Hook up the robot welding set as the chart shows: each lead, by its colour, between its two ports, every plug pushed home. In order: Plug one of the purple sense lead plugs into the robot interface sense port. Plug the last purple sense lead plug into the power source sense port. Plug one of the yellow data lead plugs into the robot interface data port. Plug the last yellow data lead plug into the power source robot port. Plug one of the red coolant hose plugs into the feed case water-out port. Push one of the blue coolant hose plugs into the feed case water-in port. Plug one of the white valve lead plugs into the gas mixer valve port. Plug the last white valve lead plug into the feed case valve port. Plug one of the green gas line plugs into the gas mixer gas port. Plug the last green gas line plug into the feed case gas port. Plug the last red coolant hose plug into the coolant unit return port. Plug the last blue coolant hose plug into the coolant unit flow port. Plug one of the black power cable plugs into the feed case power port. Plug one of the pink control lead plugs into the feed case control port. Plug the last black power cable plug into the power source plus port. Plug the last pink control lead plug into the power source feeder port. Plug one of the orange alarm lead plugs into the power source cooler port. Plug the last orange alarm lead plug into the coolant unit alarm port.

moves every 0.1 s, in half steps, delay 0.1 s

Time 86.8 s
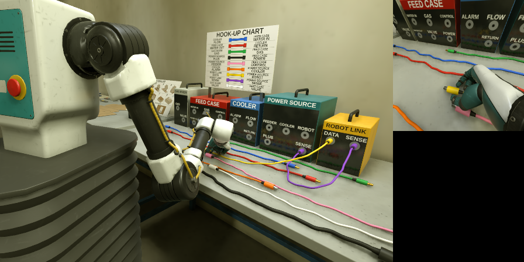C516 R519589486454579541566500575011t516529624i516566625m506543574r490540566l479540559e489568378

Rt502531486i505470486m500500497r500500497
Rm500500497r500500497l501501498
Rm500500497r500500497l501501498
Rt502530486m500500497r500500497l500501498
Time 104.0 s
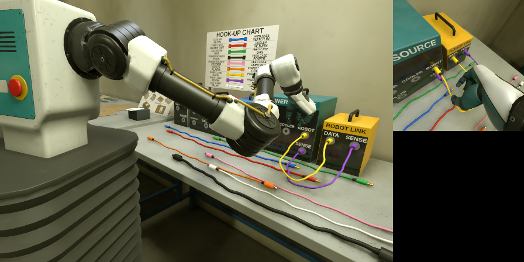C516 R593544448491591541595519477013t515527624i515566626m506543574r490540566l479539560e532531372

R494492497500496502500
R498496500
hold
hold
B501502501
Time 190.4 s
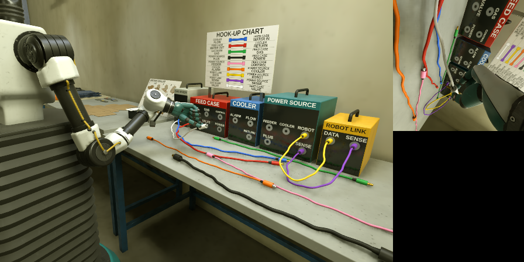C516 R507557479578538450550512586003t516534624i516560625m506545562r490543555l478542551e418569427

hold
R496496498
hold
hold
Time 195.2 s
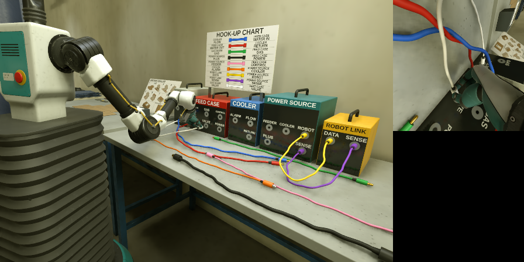C516 R508579558569564534434534567002t515535624i516559625m506545562r490543555l478542551e451558463

Rt504526489i505474488
Rt503518493i503481492m500500499
Rt503515495i503484494
Rm500500501
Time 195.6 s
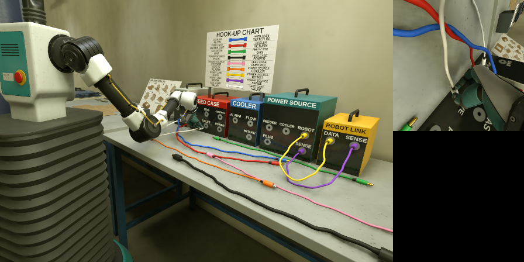C516 R508580559568565535433534566003t515534624i516559625m506545562r490543555l478542551e451558464

R495494495m500500501
R491490491502500502500
R485482474505500507500
R479474457511500511500
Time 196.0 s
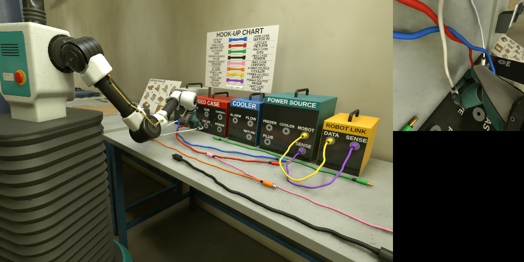C516 R507579558567565536433533566003t516534624i516559625m506545562r490543555l478542551e452558463

R483476436514500514500
R495482423518500516500t502518494i502483493
R513500421520498518500t502521492i503479491
R528520431520498520500t503525490i504476489
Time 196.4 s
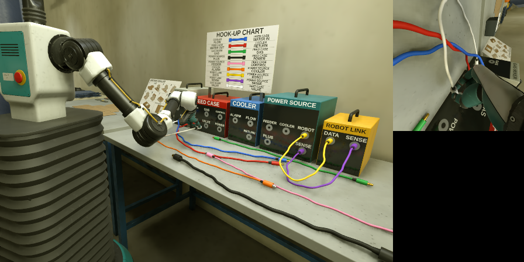C516 R505576546561567542430520569003t516534624i516559625m507545562r490543555l478542551e460553444

R538538450518500518500t503528488i505473487
R538548470514500516500t504531486i506470485
R528542485511500511500t503523491i503477490
R515530496507500507500t502515495i502484494m500500499
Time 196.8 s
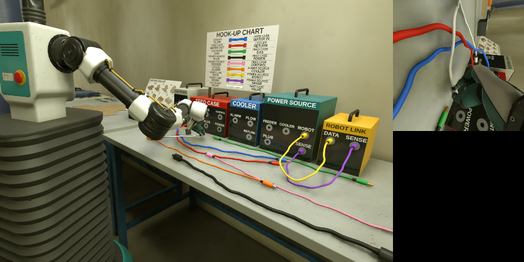C516 R512584537552569550429504570002t516535624i516559625m507545562r490543555l478542551e469540427

R504514500i503485494
Rt501515495
R498498500m500500501
hold
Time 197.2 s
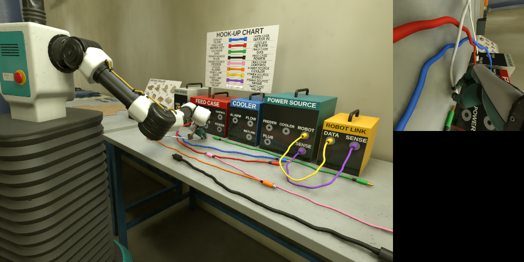C516 R513587537551569551429501570003t516534624i516559625m507545562r490543555l478542551e469541428

hold
Rt501511497i501489496
Rt500503499i500497499
Rt500499500i500501500
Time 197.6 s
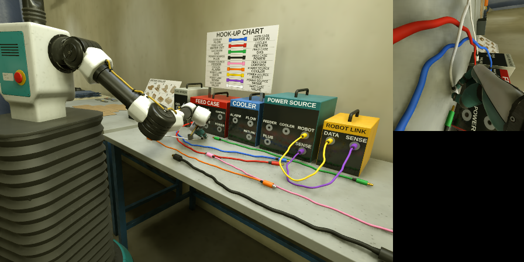C516 R513587537551569551429501570004t516534624i516559625m507545563r490543555l478542551e469541428

Rt500497500i500503500
Rt500495500i500505500
Rt500491500i500509500m500500502r500499502l500499501
Rt500493500i500507500m500497505r500498506l501498505
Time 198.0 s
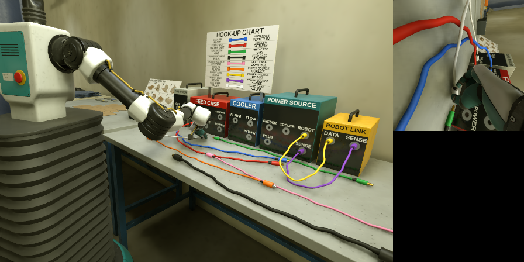C516 R513587537551569551429501570010t516530624i516564625m507545563r490543555l478542551e469541428

Ri499504500m500499508r500497506l500498504
Ri499500500m500499508r500499506l501498506
Rm500501506r500499504
R498494500m500500502r500500504l501500504
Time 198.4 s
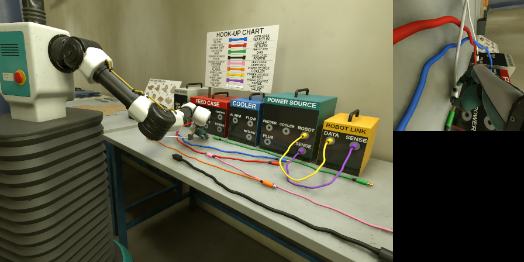C516 R513587537551569551429501570017t515524624i515570625m507543571r490540563l479539557e469541428

R498488500m500500502r500500502l500500502
R498480500r500500502
R498468502498500502500
R500460502495500505500
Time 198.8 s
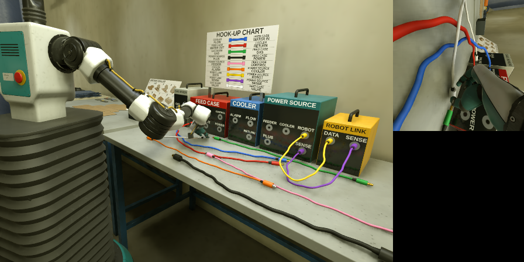C516 R513585537551569551429501570017t515524624i515569625m507543574r490540566l479539559e470540427

R503456506489500511500
R507456509484500516500
R509460511479500522500
R511462511477500523500
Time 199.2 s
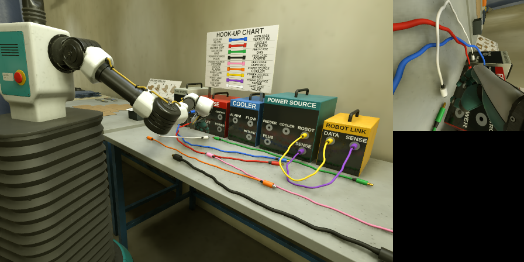C516 R514578538545577546429500570017t515524624i515569625m507543574r490540566l479539559e473537430

R509464511477500523500
R507466511479500522500
R505474509484500516500
R504480504489500511500
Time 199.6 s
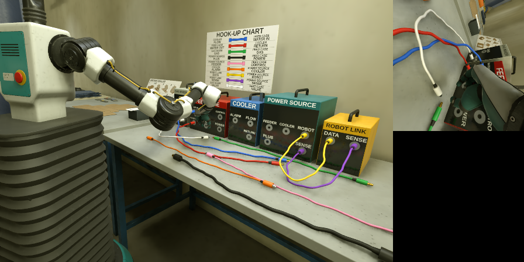C516 R516573540533588534429500570017t515524624i515569625m507543574r490540566l479539559e475537442

R500488500493500505500
hold
hold
hold
R498496500500504500500t500501500i500499500
